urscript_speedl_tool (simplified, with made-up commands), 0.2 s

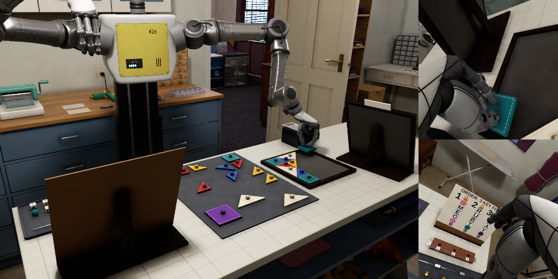R -337 105 1021, 0 100 0, 39 0 -92, 104, tips 9 -10 133, 25 112 135, 7 113 135, -11 113 131. L 429 547 1395, 0 100 0, -98 0 21, 6, tips 17 -38 134, 25 -62 135, 7 -58 135, -11 -47 60. Base. Camera 1423, 0 35 94, 100 0 0

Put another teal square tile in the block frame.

right: speedl(in_tool([0.000, 0.000, 0.000, 0.00, 0.00, 0.00]), a=5)
right: rq_move(0)
right: set_thumb([0.000, 0.000, 0.000])
right: set_index([0.000, 0.000, 0.000])
right: set_middle([0.000, 0.000, 0.000])
right: set_ring([0.000, 0.000, 0.000])
left: speedl(in_tool([0.003, 0.006, 0.053, 0.00, 0.00, 0.00]), a=5)
left: rq_move(255)
left: set_thumb([0.000, 0.000, 0.000])
left: set_index([0.000, 0.000, 0.000])
left: set_middle([0.000, 0.000, 0.000])
left: set_ring([0.000, 0.000, 0.000])
set_base([0.000, 0.000, 0.00])
